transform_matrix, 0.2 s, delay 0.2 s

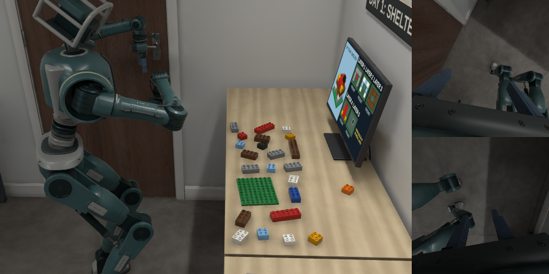R 354 61 49, 1 0 -100, 100 -6 1, 44. L 331 398 202, 1 0 -100, 0 -100 0, 110. Base. Camera 36 -1700 934, 25 85 -47, 96 -28 -1
right matrix: 0.063 0.998 0.007 0.354 0.998 -0.063 -0.001 0.061 -0.001 0.007 -1.000 0.049; gripper: 0.044
left matrix: 1.000 0.000 0.009 0.331 0.000 -1.000 0.003 0.398 0.009 -0.003 -1.000 0.202; gripper: 0.110
base: 0.000 0.000 0.000

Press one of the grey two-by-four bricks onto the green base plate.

right matrix: 0.063 0.998 0.004 0.354 0.998 -0.063 -0.002 0.060 -0.002 0.005 -1.000 0.049
left matrix: 1.000 0.000 0.006 0.332 0.000 -1.000 0.002 0.398 0.006 -0.002 -1.000 0.202
base: 0.099 0.005 -0.051
